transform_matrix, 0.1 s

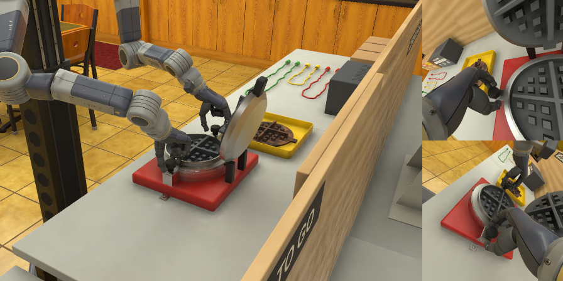R 498 -130 897, 0 -1 -100, 3 100 -1, 36, tips 15 21 124, 24 72 125, 6 72 125, -10 40 66, -21 39 60. L 497 127 900, 0 0 -100, -83 -56 0, 35, tips 15 -22 124, 24 -72 125, 7 -72 126, -10 -40 66, -21 -39 60. Base. Camera 1051 -922 1484, -42 78 -47, 87 49 3
right matrix: -1.000 0.027 -0.004 0.498 0.027 1.000 -0.009 -0.130 0.004 -0.010 -1.000 0.897; gripper: 0.036; thumb: 0.015 0.021 0.124; index: 0.024 0.072 0.125; middle: 0.006 0.072 0.125; ring: -0.010 0.040 0.066; little: -0.021 0.039 0.060
left matrix: 0.561 -0.828 -0.002 0.497 -0.828 -0.561 -0.004 0.127 0.002 0.004 -1.000 0.900; gripper: 0.035; thumb: 0.015 -0.022 0.124; index: 0.024 -0.072 0.125; middle: 0.007 -0.072 0.126; ring: -0.010 -0.040 0.066; little: -0.021 -0.039 0.060
base: 0.000 0.000 0.000

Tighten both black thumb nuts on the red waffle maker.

right matrix: -0.899 -0.438 0.004 0.500 -0.438 0.899 -0.003 -0.129 -0.003 -0.004 -1.000 0.898; gripper: 0.028; thumb: 0.015 0.025 0.124; index: 0.024 0.068 0.125; middle: 0.006 0.068 0.125; ring: -0.010 0.041 0.066
left matrix: 0.880 -0.475 -0.001 0.499 -0.475 -0.880 -0.004 0.128 0.000 0.004 -1.000 0.900; gripper: 0.026; thumb: 0.015 -0.026 0.124; index: 0.024 -0.067 0.125; middle: 0.007 -0.066 0.125; little: -0.021 -0.039 0.059
